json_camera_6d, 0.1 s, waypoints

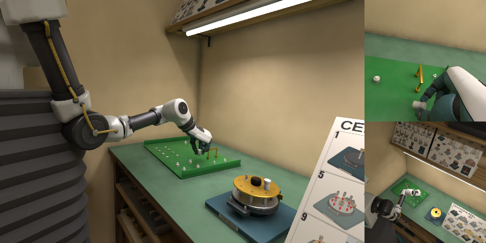R 71 123 832, -4 88 47, 99 -1 12, 2, tips 15 35 124, 16 60 126, 7 44 67, -10 41 60, -21 40 54. Base. Camera 323, 4 -98 -19
{"arm": {"position": [0.071, 0.123, 0.832], "rotation": [-0.108, -0.477, 0.872, 0.993, -0.012, 0.116], "gripper": 0.002, "thumb": [0.015, 0.035, 0.124], "index": [0.016, 0.060, 0.126], "middle": [0.007, 0.044, 0.067], "ring": [-0.010, 0.041, 0.060], "little": [-0.021, 0.040, 0.054]}, "base": [0.000, 0.000, 0.000]}

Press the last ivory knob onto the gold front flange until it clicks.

{"arm": {"position": [0.074, 0.122, 0.822], "rotation": [-0.164, -0.242, 0.956, 0.986, -0.050, 0.157], "gripper": 0.000, "thumb": [0.016, 0.039, 0.123], "index": [0.016, 0.055, 0.125], "middle": [0.007, 0.044, 0.067], "ring": [-0.010, 0.041, 0.059], "little": [-0.021, 0.040, 0.053]}, "base": [0.000, 0.000, 0.000]}
